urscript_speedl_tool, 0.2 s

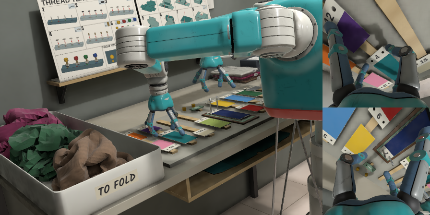R 149 349 1418, 0 100 1, -76 0 -65, 57, tips 0 -35 123, 96 0 109, 0 35 123, -96 0 108. L -46 423 1214, 0 100 1, 77 -1 64, 57, tips 0 36 124, 92 0 112, 0 -35 123, -91 0 113. Base. Camera 456, -4 27 96, 99 13 0

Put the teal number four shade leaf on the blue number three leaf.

speedl(in_tool([-0.101, -0.190, 0.029, 0.00, 0.00, 0.02]), a=5) # right
rq_move(141) # right
set_thumb([0.000, 0.000, 0.000]) # right
set_index([0.000, 0.000, 0.000]) # right
set_middle([0.000, 0.000, 0.000]) # right
set_ring([0.000, 0.000, 0.000]) # right
speedl(in_tool([0.000, 0.000, 0.000, 0.00, 0.00, 0.00]), a=5) # left
rq_move(138) # left
set_thumb([0.000, 0.000, 0.000]) # left
set_index([0.000, 0.000, 0.000]) # left
set_middle([0.000, 0.000, 0.000]) # left
set_ring([0.000, 0.000, 0.000]) # left
set_base([0.000, 0.000, 0.00])
